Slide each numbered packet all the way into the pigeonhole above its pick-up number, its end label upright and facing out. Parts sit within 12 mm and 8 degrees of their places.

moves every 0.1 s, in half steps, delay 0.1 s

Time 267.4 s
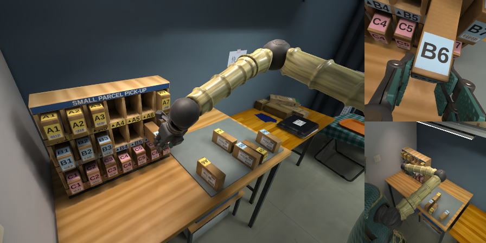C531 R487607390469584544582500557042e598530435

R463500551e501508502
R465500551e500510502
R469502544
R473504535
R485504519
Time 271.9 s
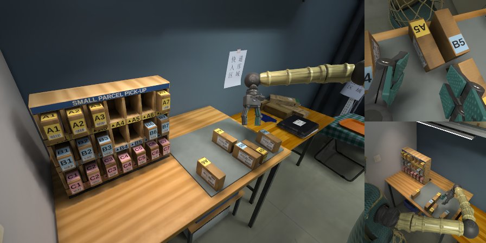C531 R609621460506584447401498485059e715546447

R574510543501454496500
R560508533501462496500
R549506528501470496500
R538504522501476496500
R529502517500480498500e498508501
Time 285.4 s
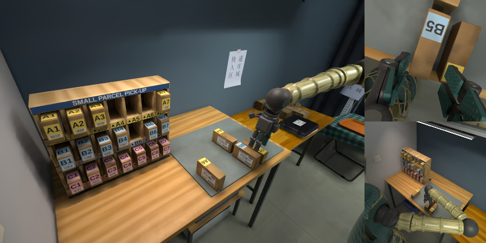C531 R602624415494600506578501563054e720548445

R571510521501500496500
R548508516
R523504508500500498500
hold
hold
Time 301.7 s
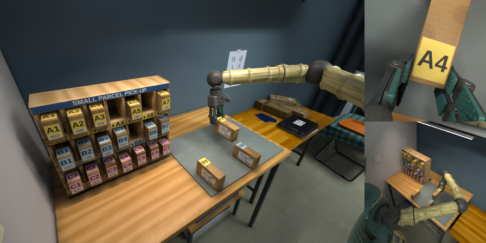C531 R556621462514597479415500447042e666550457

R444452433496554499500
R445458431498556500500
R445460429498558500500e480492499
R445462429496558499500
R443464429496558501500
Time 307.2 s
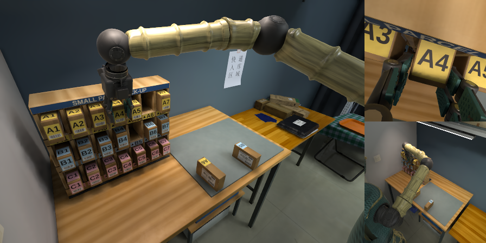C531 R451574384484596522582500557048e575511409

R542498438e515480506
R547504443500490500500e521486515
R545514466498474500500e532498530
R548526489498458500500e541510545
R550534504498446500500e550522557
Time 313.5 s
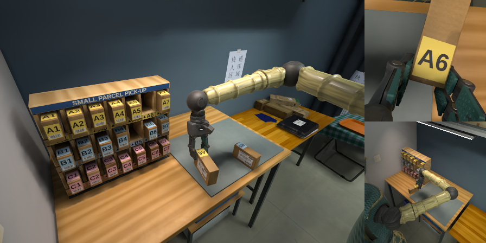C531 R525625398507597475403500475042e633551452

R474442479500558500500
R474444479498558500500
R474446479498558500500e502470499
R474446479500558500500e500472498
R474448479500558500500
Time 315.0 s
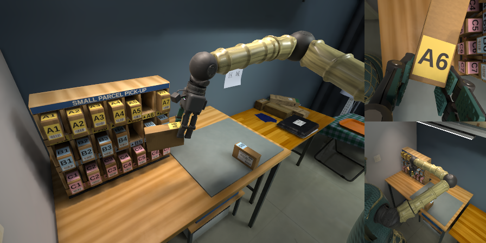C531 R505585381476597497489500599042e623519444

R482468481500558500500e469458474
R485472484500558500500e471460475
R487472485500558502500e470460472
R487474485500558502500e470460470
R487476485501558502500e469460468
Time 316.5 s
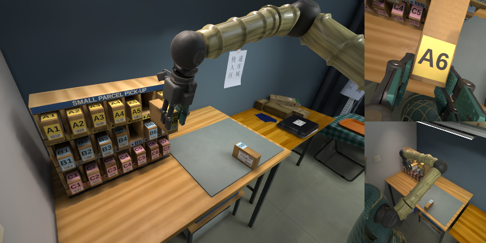C531 R497572376484596522582500557042e606498427

R467500541e494510501
R465500549e493516504
R464500553502500500500e493516504
R463498553e491512502
R463500551e489514502
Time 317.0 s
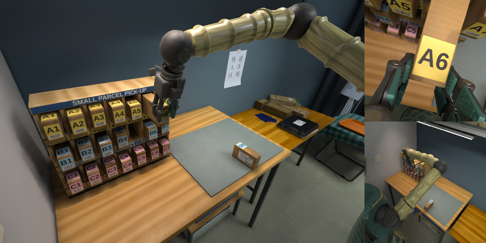C531 R487573389483595524582500557042e604501428

R463500551e489514502
R465502551e490514500
R465502551e488514499
R469504544e488514499
R473504535e488512499
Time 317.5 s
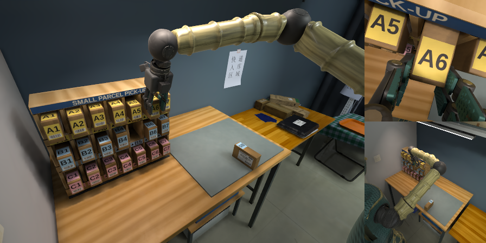C531 R478573402483595524582500557042e601505428

R485504519
hold
hold
R500500500500500500510
R500500500500500500506
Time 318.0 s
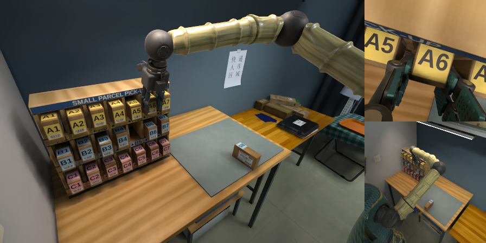C531 R476574405482595525582500558048e600506428

hold
hold
R503498495
R513500479
R526500461
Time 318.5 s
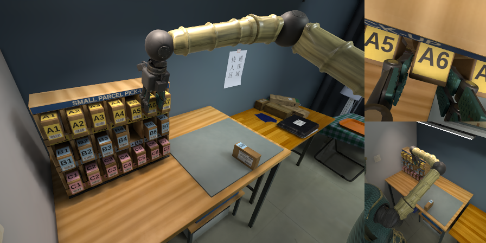C531 R477574403482595525582500558048e601505428

R538498445e514486501
R546498437500498500500e519488505
R550508456500484500500e529496515
R551518484500468500511e550508533
R556526505501452502500e567522547
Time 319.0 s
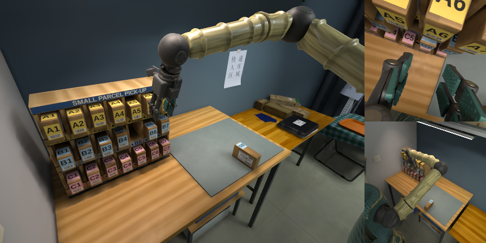C531 R489576392479595523574500567051e608503431

R562532517501444502500e581532555
R563534519501440502500e589540557
R561534521501440502500e590546553
R560536523501440504500e593550549
R560534525499440504500e592550543
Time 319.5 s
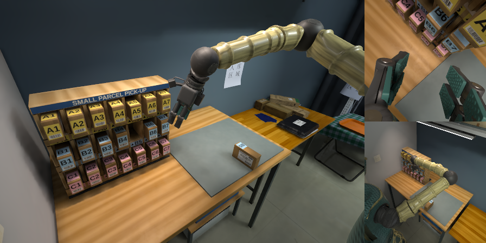C531 R505585397466593510528500596059e632514445

R561536527499440504500e593554539
R559534527499440504500e589552532
R559536527499440504500e588554527
R557534526499440504500e581552522
R557534526499440504500e574550516
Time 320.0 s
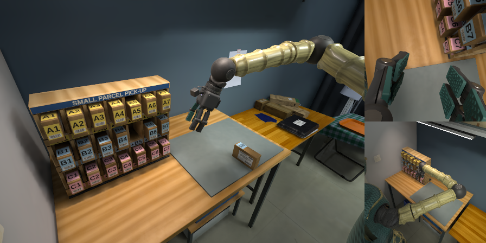C531 R522594405462592489473500596059e656528454

R559534527497440503500e571552513
R559534527497440503500e564550509
R559534527497440503500e558542506
R559534527497440503500e549538504
R559534529497438503500e536538503
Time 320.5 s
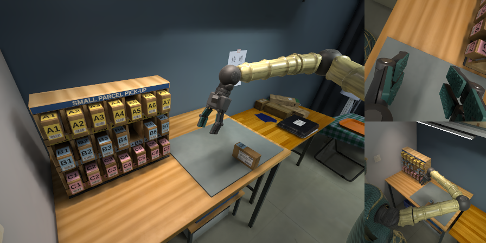C531 R538604413471590468426500567059e672541456

R561534529496438501500e533530502
R560534531496440501500e525526500
R561530529496440501500e516526500
R562528532496440501500e510524500
R562528532496440499500
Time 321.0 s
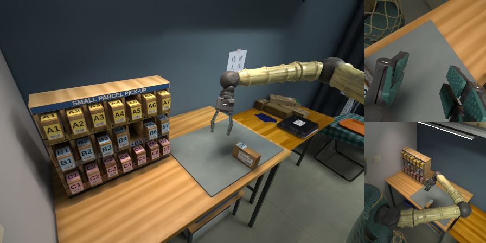C531 R555612421492588453401500517059e679548456

R563530530496438499500
R560530531496438499500
R560528531494440499500e494512501
R562528532495440497500e496516501
R560526531497442495500
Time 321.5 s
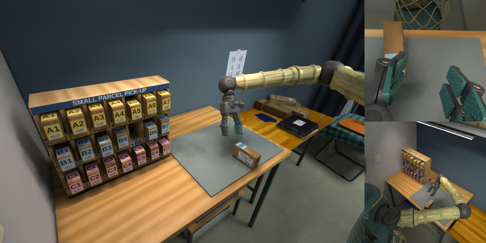C531 R574621431522585452410499457059e680552456

R545518525497454495500
R531514516499468498500
R517506508500482498500
hold
hold
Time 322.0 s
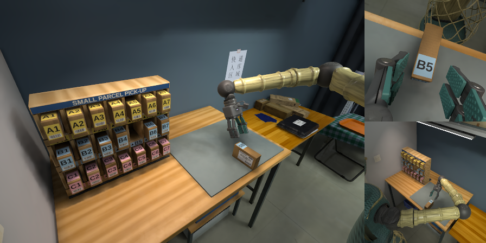C531 R580624434533584457421500439059e679552456

hold
hold
R499516498
R499534498
R498550500
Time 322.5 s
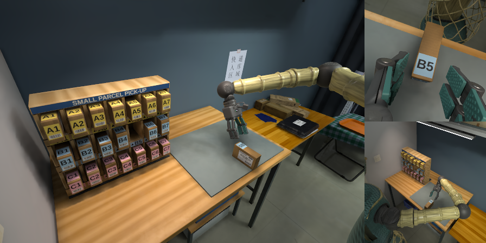C531 R580627434533584457421500439059e678553456

R498558500e492524500
R500562498e494526501
R500560498e492524500
R500552500e492518500
R500544498e492514500
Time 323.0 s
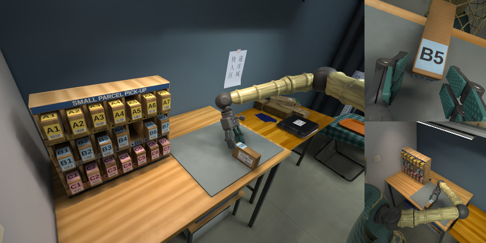C531 R579643434533584457421500439059e675559456

R500526498e498514500
Re500504500
hold
R499498498500500500479
hold
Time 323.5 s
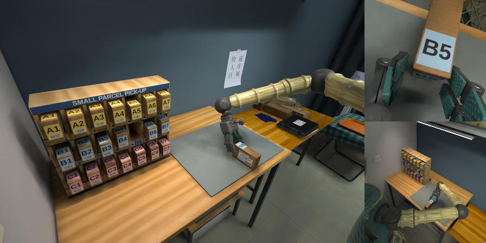C531 R580646434533584457421500439056e675561456

R500500500
hold
hold
R500500498500500500496
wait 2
R499478498
R495456497500504500500
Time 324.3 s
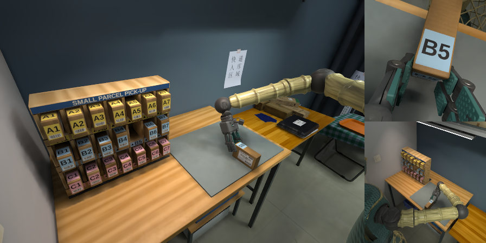C531 R580646434533584457420500439042e675560456

R477446486502522500500
R460450472500540500500
R443456464500550500500e506496499
R436460460500556500500
R432462457502560500500
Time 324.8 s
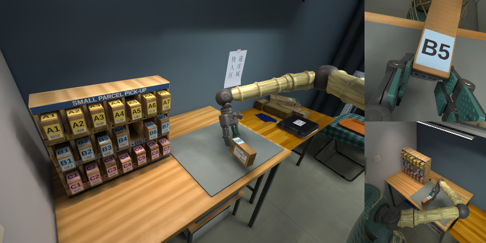C531 R568632427516584449404501471042e676556456

R432464457501560502500
R432464457501560502500e504492501
R432466457500560500500e500494500
R432468459500562500500
R432470459502560500500
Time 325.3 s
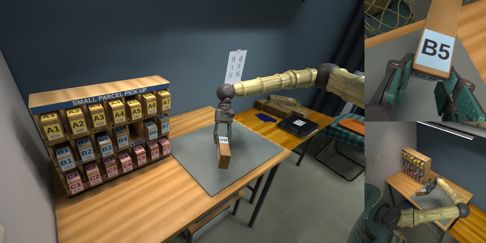C531 R552624417489585449402501522042e676553456

R432470457502560500500
R431470454502560500500e477474501
R432468457502560500500e463476499
R432470457502560499500
R434472457502558499500
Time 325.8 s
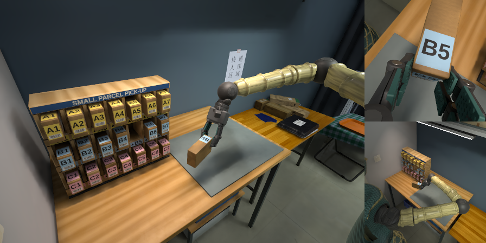C531 R532615405463587466433500574042e667545456

R436476458502556499500
R439474456502556499500e428460491
R441476457500556498500e421464487
R441478455500558498500e412462483
R441480453501558496500e399462476
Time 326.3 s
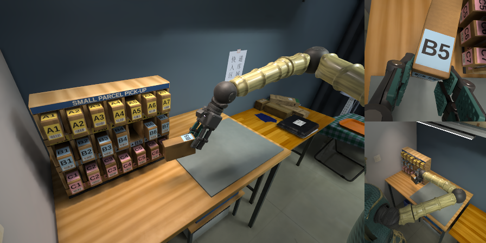C531 R517610394454588487475501597042e646533453

R442484449500560498500e392468470
R442486449502560500500e389474465
R442486451501560502500e390478461
R444486451501560504500e390480455
R446490450502558507500e391484449
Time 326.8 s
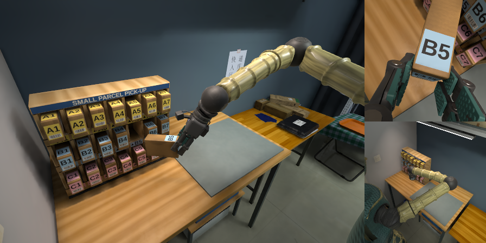C531 R501606381455588514530500595042e617526443

R447490448504558507500e387486440
R448492450505558505500e387488431
R448494452505556505500e390490426
R458498459507546506500e412498438
R473498469505534505500e436496450
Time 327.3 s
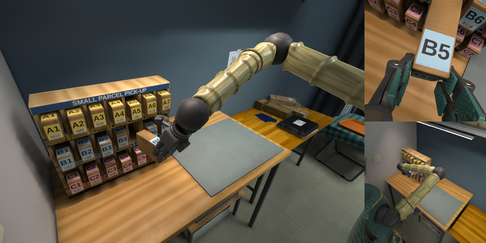C531 R487604368465585539574500567042e588524426

R485500484503518505500e466498471
R495498495501506502500
hold
hold
R488500516
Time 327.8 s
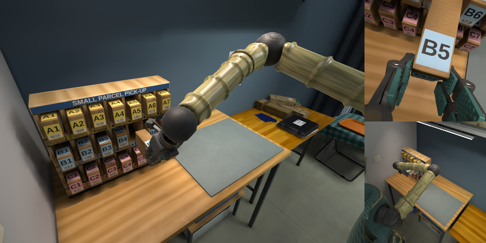C531 R484604365468584545582501558042e584523422

R476500533
R469500544e508510510
R465500549e509514513
R464500553e506508508
R463500551e505504505
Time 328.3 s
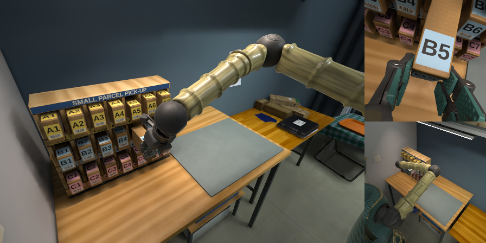C531 R477604375468584544582500558042e585525424

R463498551e503508505
R463500553e503510505
R463502553e503510505
R465502551e500510502
R469502544e498512501
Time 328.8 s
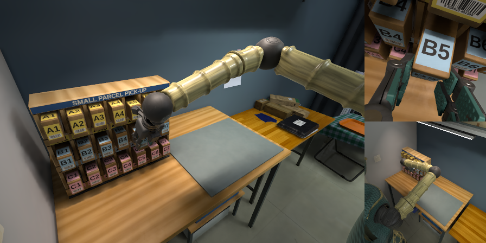C531 R467604390468584544582500558042e585528425

R475504535
R485504521
hold
hold
hold
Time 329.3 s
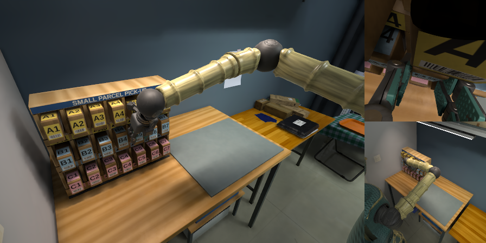C531 R462605396468583545582500558042e585529425

hold
R500500500500500500510
R500500500500500500506
hold
hold
R509500488
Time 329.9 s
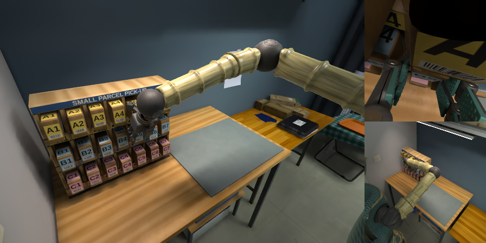C531 R462605396468583545582501558048e585529425

R522500470
R535500449e504492501
R545498433e504492501
R545486424497500497500e501484496
R538466419493498494500e495474488
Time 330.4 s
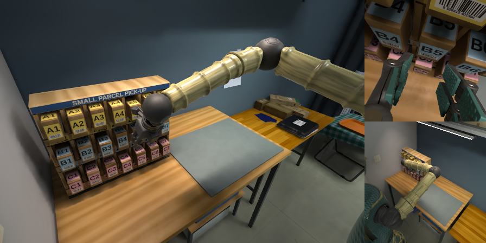C531 R471605384468584544581501558048e586527425

R531444415490498491540e492470484
R523428415486500488540e487468478
R513420421483502486540e485468476
R505416427479502485540e482470473
R503426437479502485524e483476475
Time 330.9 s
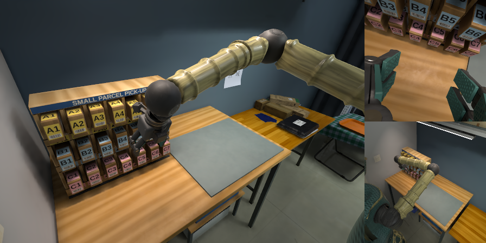C531 R477588363475591534581500558094e582518419

R501440453482502488500e486484480
R501462471490502491500e491492487
R499484487
hold
hold
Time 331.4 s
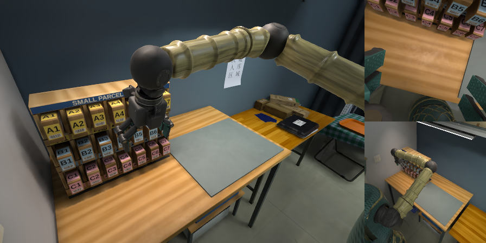C531 R478577354483595525582500557112e580516416

hold
hold
hold
hold
hold
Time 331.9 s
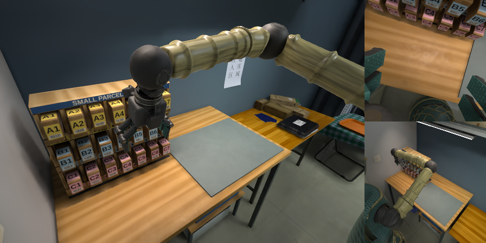C531 R477577354483595525582500557112e580516416

hold
hold
hold
hold
hold
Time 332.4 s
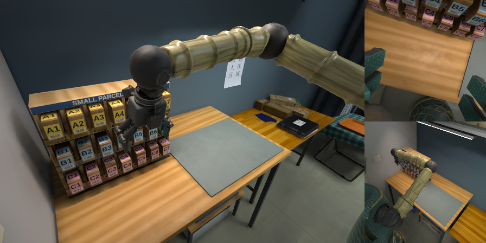C531 R477577354483595525582500557112e580516416

done
